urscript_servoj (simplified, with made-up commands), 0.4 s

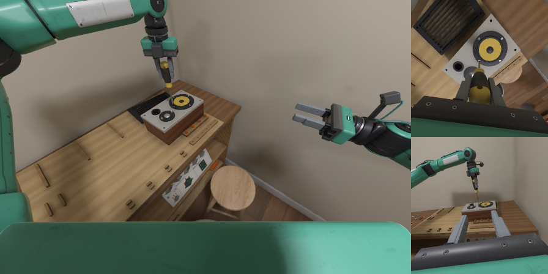R joints 111 101 -117 133 -3 27 86, 448 -284 268, 50 87 0, 87 -50 0, 48. L joints 115 27 -105 78 112 -92 45, 665 150 276, 0 0 -100, -5 -100 0, 32. Torso joints 552. Base. Head 0 50. Camera 130 -2 538, 63 0 -77, 0 -100 0
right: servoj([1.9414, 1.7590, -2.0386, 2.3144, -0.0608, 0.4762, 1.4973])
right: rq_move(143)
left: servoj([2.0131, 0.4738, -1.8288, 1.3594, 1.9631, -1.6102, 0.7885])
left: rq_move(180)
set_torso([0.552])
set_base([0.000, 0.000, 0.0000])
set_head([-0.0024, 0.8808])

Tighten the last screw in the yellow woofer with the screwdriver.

right: servoj([1.9419, 1.7586, -2.0403, 2.3135, -0.0593, 0.4767, 1.4950])
left: servoj([1.9544, 0.4924, -1.7351, 1.3693, 1.9007, -1.6512, -0.0649])
left: rq_move(255)
set_base([0.000, 0.000, -0.0003])
